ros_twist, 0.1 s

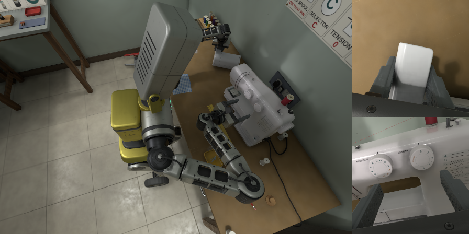R 442 -22 242, 95 27 -17, 28 -96 0, 81. L 533 558 71, 14 31 -94, 91 -42 0, 38. Base. Camera 73 -360 923, 8 45 -89, 99 -15 1

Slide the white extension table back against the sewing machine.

right_twist: {linear: {x: 0.000, y: 0.000, z: 0.000}, angular: {x: 0.00, y: 0.00, z: 0.00}}
right_gripper: {position: 0.081}
left_twist: {linear: {x: -0.004, y: -0.169, z: 0.012}, angular: {x: 0.00, y: 0.00, z: 0.00}}
left_gripper: {position: 0.000}
cmd_vel: {linear: {x: 0.000, y: 0.000}, angular: {z: 0.00}}
